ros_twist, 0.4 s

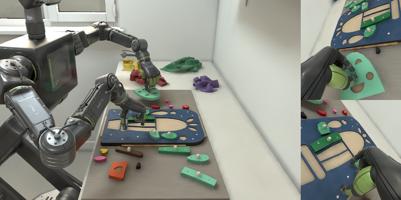R 395 -27 874, -2 2 -100, 79 62 -1, 39, tips 15 10 125, 15 84 125, 7 44 74, -10 41 65, -21 39 59. L 382 314 881, 0 0 -100, -72 70 1, 1, tips 15 -35 124, 16 -58 125, 6 -44 67, -9 -40 59, -21 -40 53. Base. Camera 646 -957 1433, -18 89 -43, 98 20 1

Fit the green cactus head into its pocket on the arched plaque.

right_twist: {linear: {x: 0.000, y: -0.233, z: -0.001}, angular: {x: -0.04, y: -0.02, z: -0.61}}
right_gripper: {position: 0.039}
right_thumb: {thumb_x: 0.000, thumb_y: 0.000, thumb_z: 0.000}
right_index: {index_x: 0.000, index_y: 0.000, index_z: 0.000}
right_middle: {middle_x: 0.000, middle_y: 0.000, middle_z: 0.000}
right_ring: {ring_x: 0.000, ring_y: 0.000, ring_z: 0.000}
right_little: {little_x: 0.000, little_y: 0.000, little_z: 0.000}
left_twist: {linear: {x: 0.118, y: -0.187, z: 0.007}, angular: {x: 0.01, y: -0.01, z: 0.92}}
left_gripper: {position: 0.000}
left_thumb: {thumb_x: 0.001, thumb_y: -0.015, thumb_z: -0.004}
left_index: {index_x: 0.002, index_y: 0.014, index_z: -0.005}
left_middle: {middle_x: 0.000, middle_y: 0.000, middle_z: -0.005}
left_ring: {ring_x: -0.001, ring_y: -0.002, ring_z: -0.003}
left_little: {little_x: -0.001, little_y: -0.003, little_z: -0.002}
cmd_vel: {linear: {x: 0.000, y: 0.000}, angular: {z: 0.000}}
